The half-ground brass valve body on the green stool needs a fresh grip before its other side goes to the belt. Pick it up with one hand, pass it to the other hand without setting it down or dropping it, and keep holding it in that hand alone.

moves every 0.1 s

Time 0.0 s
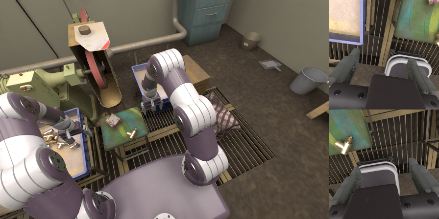C555 R480677371500600499592500539094e501564335 L382681326501600500592500540094e406567294

R501499499 L501499499500500500472
L506503502500498500500
L513508507500495500500
L522514513500492500500
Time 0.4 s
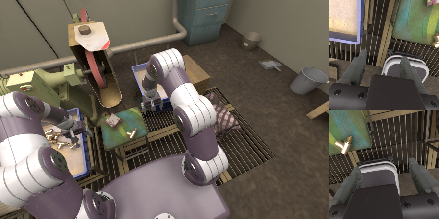C555 R480677371500600499592500539094e501564335 L385684328501600500590500544066e407568295

R500499500 L531518518500489500500
L537520522501486500500
L540521524501483500500
L541521524501482500500
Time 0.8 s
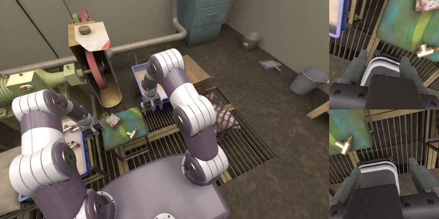C555 R480677371500600499592500539094e501564335 L401693338500600499578500563066e415575304

L541521524501482500500
L540522523501482500500
L540523523501482500500
L538526522501482500500
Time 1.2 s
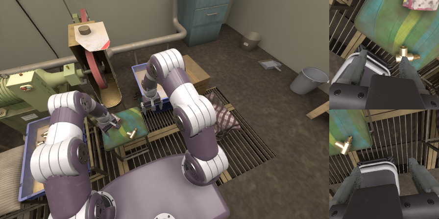C555 R480677371500600499592500539094e501564334 L418703348499600499558501581066e425585312

L536530522501483499500
L531532518501485499500
L525532514501487500500
L517527510502491500500
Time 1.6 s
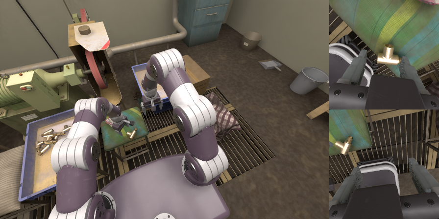C555 R480677371500600499592500539094e501564334 L430717355499600499540501592066e434599318

L510521506502495500500
L504513502
hold
L500500500
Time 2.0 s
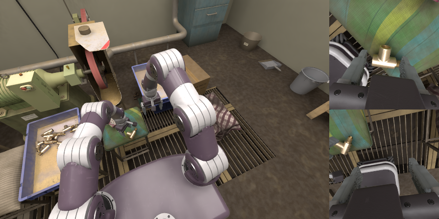C555 R480677371500600499592500539094e501564334 L431722356499600500537500593066e436606319

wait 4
L500498499
hold
hold
L500500499
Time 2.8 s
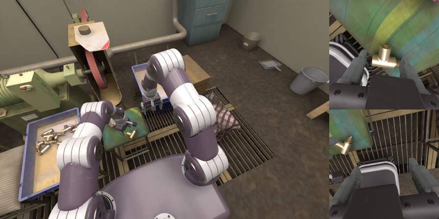C555 R480677371500600499592500539094e501564334 L431722356500600500537500593066e436605319

L502507500
L503515500500499499500
L502521500
L501523499500499500500
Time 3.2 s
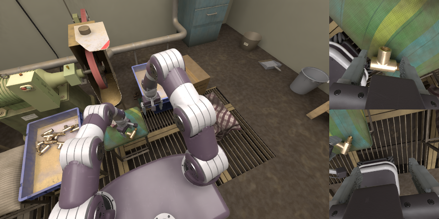C555 R480677371500600499592500539094e501564334 L432727357500600500536500593066e436611319

L501521499
L500515500
L500509500
L500506500
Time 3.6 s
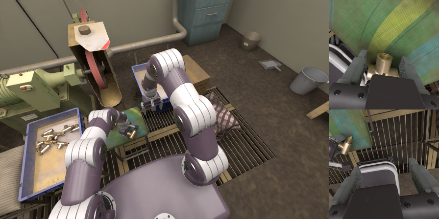C555 R480677371500600499592500539094e501564334 L432735356500600499536500593066e436619319

L500503499
hold
hold
L500499500500500500460
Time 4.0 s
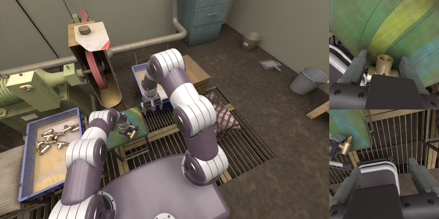C555 R480677371500600499592500539094e501564334 L432736356500600500536500593066e436620319

L500499500500500500460
L500499499500500500460
L500499499500500500467
hold
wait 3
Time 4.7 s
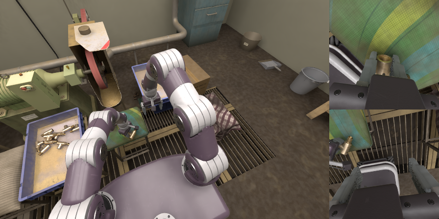C555 R480677371500600499592500539094e501564334 L432736356500600500536500593029e436620319

R495500496500500504468 L500491500501500499500
R489501492500500509500 L501483500502500497500
R484501488500500513500 L502474501504500493500
R481500486500500516500 L503470500506500490500
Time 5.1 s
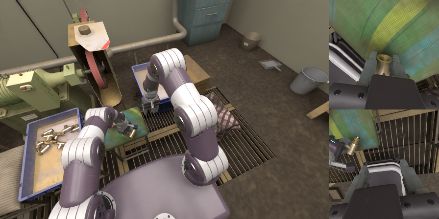C555 R476678368489599499591511539062e502563334 L433730356505600503536495593029e434613319

R480499486500500518500 L502469501508500488500
R480499486500500519500 L501469501509500486500
R480499486500499520500 L501469502509500486500
R480498486501499520500 L502470501509500486500
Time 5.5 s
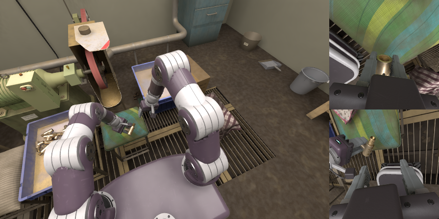C555 R467678362463593498585534539062e505564332 L433717357523596516533477592029e428601314

R480498487501500520500 L502470501510500486500
R480498487500500520500 L502469502510500486500
R479499487500500520500 L502468502509501485500
R479500488500500520500 L501469501509501486500
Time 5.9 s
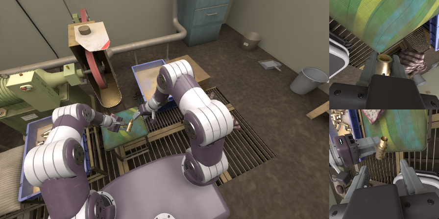C555 R458678357439579499573557539062e508570329 L434705358541586529527458587029e422595308

R480500490501500518500 L500470501509500487500
R482501491501500516500 L501471501508500489500
R485503493500500512500 L501476501506500491500
R489504496500500508500 L501483500504500494500
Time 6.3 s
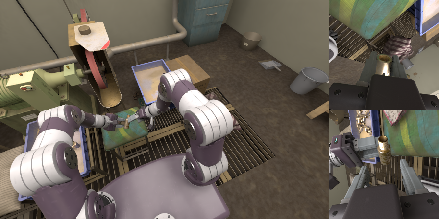C555 R451679353423564499559571539062e508578329 L434693359554575538519445581029e418591303

R494502498 L500491500
hold
L501498499500500499500
hold
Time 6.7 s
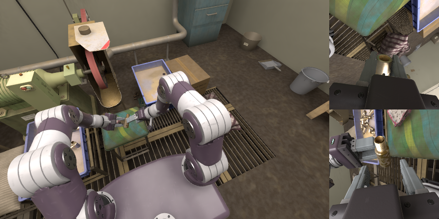C555 R449679353421562499556573539062e508580330 L434691359556573539518443580029e417590302

hold
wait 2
R500498499
R500498498 L501499499
hold
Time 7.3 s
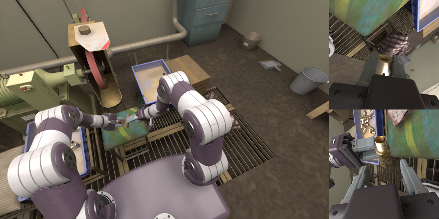C555 R449679352421562499556573539062e508580329 L435692359556573539517443580029e417591302

hold
hold
R495505499
R488511498499499500500
R483515497498499500500
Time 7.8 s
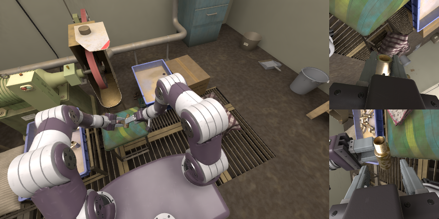C555 R445683352421562497556573539062e505582330 L435692359556573539517443580029e417591302

R482515498
R484512499
R488509499
R492506499
